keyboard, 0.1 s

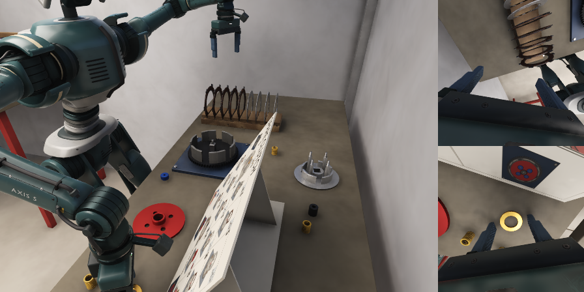R -189 514 317, -1 100 0, 22 1 -98, 66. L 21 270 1177, 0 100 0, -76 0 -66, 110. Base. Camera 531, -2 52 85, 100 3 0

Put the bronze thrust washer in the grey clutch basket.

R> f2
